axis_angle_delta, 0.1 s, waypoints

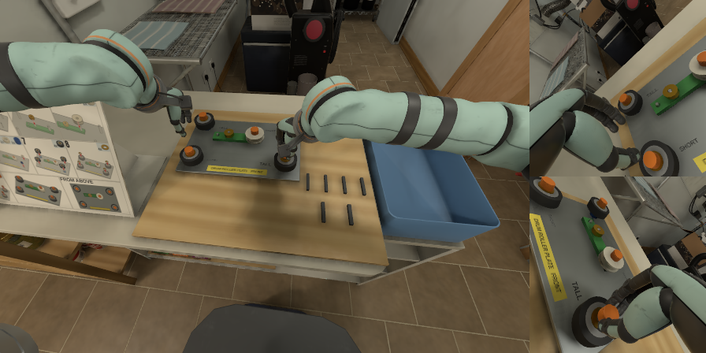R 522 12 84, -1 2 -100, 87 50 0, 14, tips 13 24 105, 18 51 106, 3 50 105. L 529 249 138, 1 0 -100, -98 -17 -1, 33, tips 13 -17 104, 18 -62 105, 3 -62 106. Base. Head 7 42. Camera 195 12 446, 56 9 -82, 12 -99 -3

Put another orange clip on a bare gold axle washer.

right position: 0.0 0.1 -0.2; gripper: 0.1; thumb: 0.2 1.3 -0.4; index: -0.1 -0.9 -0.2; middle: 0.0 -0.1 0.0
left position: 0.0 0.0 0.0; rotation: -0.40 -0.02 0.92 0.2; gripper: 3.3; thumb: 0.0 0.0 0.0; index: 0.0 0.0 0.0; middle: 0.0 0.0 0.0
base: 0.0 0.0 -0.1
head: -0.3 0.2
